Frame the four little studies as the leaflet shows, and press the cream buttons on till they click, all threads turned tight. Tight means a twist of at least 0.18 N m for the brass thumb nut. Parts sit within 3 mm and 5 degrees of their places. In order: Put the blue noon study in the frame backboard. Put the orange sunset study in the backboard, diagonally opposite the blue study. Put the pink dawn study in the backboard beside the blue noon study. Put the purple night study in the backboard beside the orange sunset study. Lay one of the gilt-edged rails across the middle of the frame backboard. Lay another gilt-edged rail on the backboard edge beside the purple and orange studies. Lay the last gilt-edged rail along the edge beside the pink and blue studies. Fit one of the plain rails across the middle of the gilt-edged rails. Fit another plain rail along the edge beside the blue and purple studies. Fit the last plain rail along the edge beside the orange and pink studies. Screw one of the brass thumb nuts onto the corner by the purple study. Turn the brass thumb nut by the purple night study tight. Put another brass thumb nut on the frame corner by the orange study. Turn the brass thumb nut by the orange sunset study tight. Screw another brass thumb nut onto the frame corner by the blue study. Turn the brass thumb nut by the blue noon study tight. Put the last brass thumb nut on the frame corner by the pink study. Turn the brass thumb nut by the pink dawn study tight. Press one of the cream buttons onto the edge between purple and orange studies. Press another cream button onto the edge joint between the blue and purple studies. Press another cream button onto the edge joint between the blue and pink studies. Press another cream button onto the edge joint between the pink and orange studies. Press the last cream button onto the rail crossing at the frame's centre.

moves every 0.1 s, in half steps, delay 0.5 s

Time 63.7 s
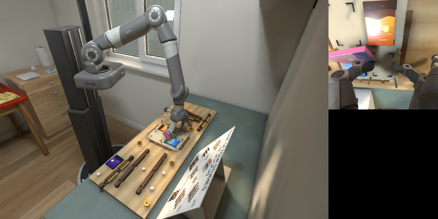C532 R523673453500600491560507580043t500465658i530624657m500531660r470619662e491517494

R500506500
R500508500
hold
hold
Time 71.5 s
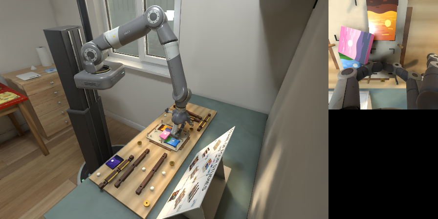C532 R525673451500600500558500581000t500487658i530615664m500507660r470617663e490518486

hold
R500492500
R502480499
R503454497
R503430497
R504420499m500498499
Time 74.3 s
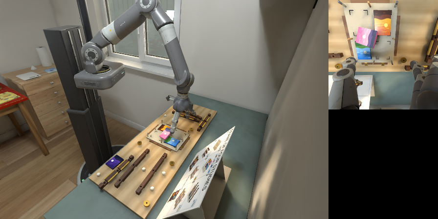C532 R526651450500600500558500581152t500410677i530625657m500590679r470621660e482503491

R478500493511544504500t500506500m500488500
R475500493513546502500t500507500m500487500
R474500491513546502500t500507500m500488500e498500483
R472500493514548501500t500508499m500487500e498500483
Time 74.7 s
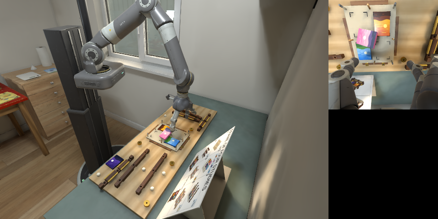C532 R525650450500600501562499579133t500420676i530625657m500577678r470623659e482502491

R473500494513548499500t500509499m500494500e494496476
R474500491513548499500t500509500m500495500e492492470
R472500493513546497500t500509500m500497500e489492470
R471500491512546495500t500510500
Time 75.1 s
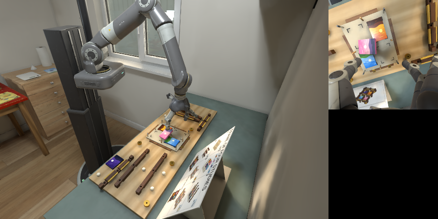C532 R521649449499600509583496556111t500428676i530625657m500562678r470623659e481502488

R472500493512546495500t500505500m500499500
R472500493513548494500t500504500i500498502m500489499r500501499
R471500494512548492500i500500499m500499500r500502498
R472500495509546492500t500506500i500499501m500494500r500501498
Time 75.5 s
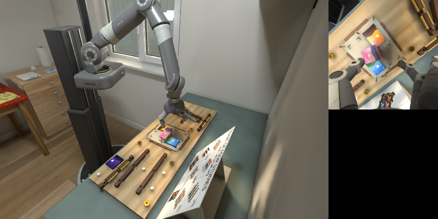C532 R515649448504598518597492521091t500437676i530625657m500551678r470623659e480501483

R472500495508546491500t500504500i500501499m500505501r500503497e484488476
R471500494508546491500r500504496e486490478
R472502495508544491500m500504500r500503497e486492478
R473502497506542489500r500503497e488496481
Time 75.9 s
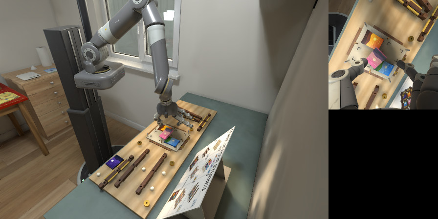C532 R509650446516596524598488484079t500445676i530625657m500547678r470623659e477499476

R479504497505536490500e494500487
R485510498502526493500r500503497
R490516498502516496500
R496522498500508497500r500503497
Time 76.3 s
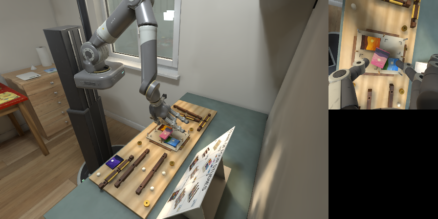C532 R503649445530593522585484450075t500449676i530623659m500547678r470621660e473496471

R497524500r500503497
R500522500r500503497
R500518500r500503497
R500510500
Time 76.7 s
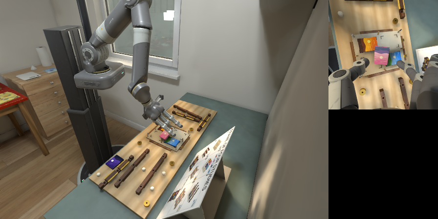C532 R498651444542590515567481428076t500449676i530623659m500548678r470619662e472496468

R500504500r500505496
R500502500r500506495
Rr500505496
Rr500505496
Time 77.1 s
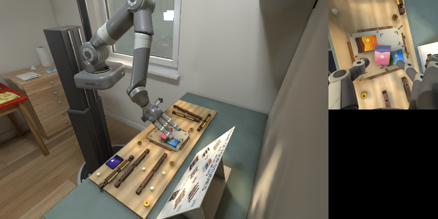C532 R498656444543589514564480426076t500449676i530623659m500548678r470617664e475501466

Rr500505496
Rr500505496
hold
Rt500504500m500496500
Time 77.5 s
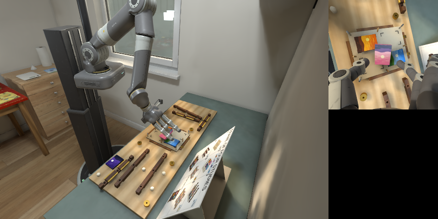C532 R498657444543589514564480426076t500449676i530623659m500548678r470618663e476502465

R501502502t500505500i500501499m500492500r500500499
R504506502t500503500i500502498m500497500r500502498
R507516502t500506499i500501499m500491499r500501499
R511522504t500501500i500503497m500501500r500503497
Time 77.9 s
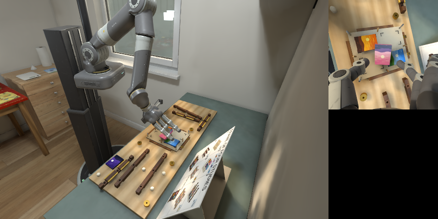C532 R498657444543589514564480426076t500449676i530623659m500548678r470623658e476502465

R512526505502500499500r500505496
R514528504500500497500
R513528502r500504496
R511524504m500501500r500501499
R508516503
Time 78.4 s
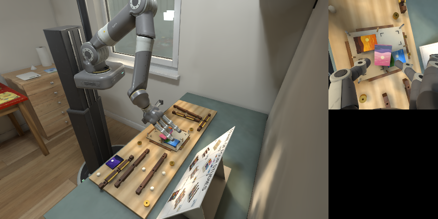C532 R499659444543589514564480426066t500453676i530622659m500542678r470621660e478504465

R504510502
R501504502
hold
hold
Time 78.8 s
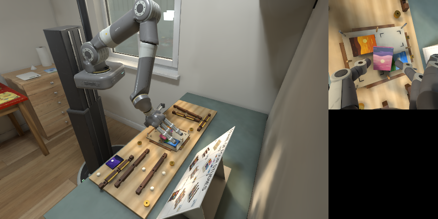C532 R502665445544589514564480426067t500454676i530622659m500544678r470625657e482510465

Rt500499500
hold
hold
Rt500505500i500502498m500495500
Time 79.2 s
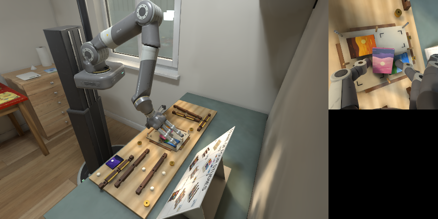C532 R503667445544589514564480426067t500454676i530622659m500544678r470625657e483512465

hold
Rm500495500
Rt500505500m500495500
Rt500505500m500495500
Rt500505500m500495500
Rt500501500m500499500
Rt500503500i500502499m500494499r500497503
